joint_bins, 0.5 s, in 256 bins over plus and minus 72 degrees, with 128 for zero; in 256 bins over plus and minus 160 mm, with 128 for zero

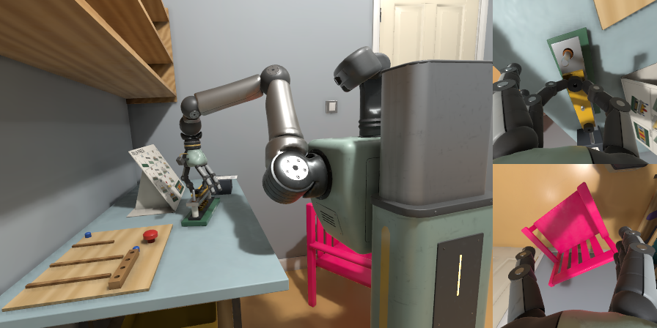R joints -18 141 18 97 -74 46 30, 485 -430 134, 0 0 -100, 0 100 0, 126, tips 0 -75 145, 23 74 147, 0 74 147, -23 74 147. L joints 145 -15 112 112 63 46 43, 417 444 119, 0 0 -100, 63 78 0, 19, tips 0 20 144, 23 -85 142, 0 -17 146, -23 -84 143. Torso joints 446. Base. Camera -491 492 338, 95 -26 -15, -27 -96 -6

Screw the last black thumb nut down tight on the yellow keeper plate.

128 128 128 128 128 128 128 255 128 128 128 128 128 128 128 128 128 128 128 128 124 127 124 127 134 126 94 8 128 128 128 128 133 131 128 128 128 128 130 129 128 128 128 128
